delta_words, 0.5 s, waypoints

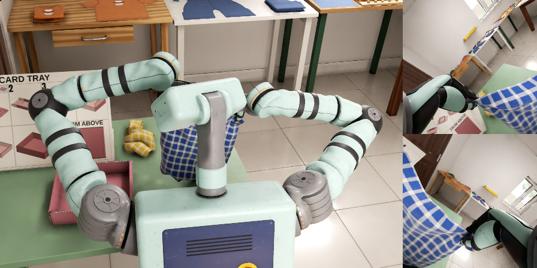R 124 743 1155, -19 95 24, -6 -25 97, 0, tips 12 31 105, 17 41 105, 3 39 106. L -88 670 1133, -3 98 20, 16 20 -97, 0, tips 12 -38 104, 21 -39 105, 3 -38 105. Base. Camera 972, 2 57 82, 100 -3 0

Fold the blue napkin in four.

R right 5 up 43 near 27 tipnear 4 ccw 2 tipright 6t502515494i500490496m501495497 L left 3 up 5 near 35 tipnear 3 tipright 1t502487495i496509496m501504498
